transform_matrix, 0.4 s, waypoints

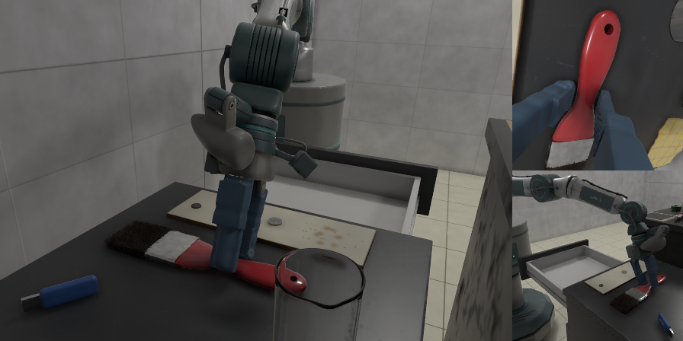R 812 401 22, 40 9 -91, 89 20 41, 29. Camera 1120 662 293, -76 -54 -36, -59 81 3
matrix: -0.216 0.892 0.397 0.812 0.976 0.197 0.089 0.401 0.001 0.407 -0.914 0.022; gripper: 0.029

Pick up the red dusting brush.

matrix: -0.215 0.903 0.371 0.808 0.977 0.199 0.082 0.401 0.000 0.380 -0.925 0.019; gripper: 0.026
